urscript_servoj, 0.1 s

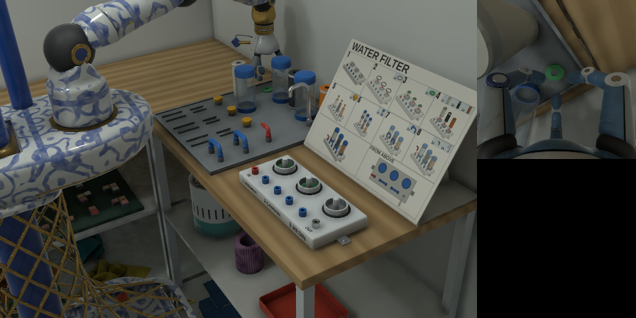R joints -16 73 7 42 -6 65 -2, 667 206 51, 0 1 -100, 92 39 0, 39, tips 0 -27 133, 24 14 133, -24 14 132. Torso joints 584. Base. Camera -135 -1278 782, 36 77 -52, 89 -45 -6
servoj([-0.2801, 1.2775, 0.1200, 0.7355, -0.1122, 1.1318, -0.0395])
rq_move(186)
set_thumb([0.000, -0.027, 0.133])
set_index([0.024, 0.014, 0.133])
set_middle([-0.024, 0.014, 0.132])
set_torso([0.584])
set_base([0.000, 0.000, 0.0000])

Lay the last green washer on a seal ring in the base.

servoj([-0.2786, 1.3214, 0.1056, 0.7120, -0.0996, 1.1096, 0.0253])
rq_move(182)
set_thumb([0.000, -0.028, 0.133])
set_middle([-0.025, 0.015, 0.132])
